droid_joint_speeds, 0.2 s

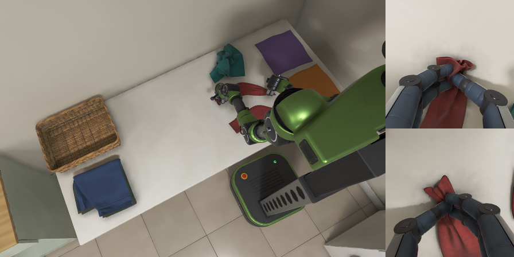R joints -21 5 67 -43 -61 -95, 488 -135 19, 0 0 -100, -69 72 0, 0, tips 0 -5 144, 12 3 146, -12 5 146. L joints -9 12 58 -24 -34 -143, 568 168 19, 0 0 -100, 98 21 0, 0, tips 0 9 145, 12 -3 146, -12 -2 146. Torso joints 814. Base. Camera -99 600 1560, 34 -12 -93, -41 -91 -3

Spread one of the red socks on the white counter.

[-0.04, -0.18, 0.47, 0.09, -0.24, -0.17, 1.00, 0.000, 0.000, 0.000, 0.000, 0.000, 0.000, 0.000, 0.000, 0.000, -0.02, -0.19, 0.49, 0.13, -0.28, -0.16, 1.00, 0.000, 0.000, 0.000, 0.000, 0.000, 0.000, 0.000, 0.000, 0.000, 0.001, 0.000, 0.000, 0.00]
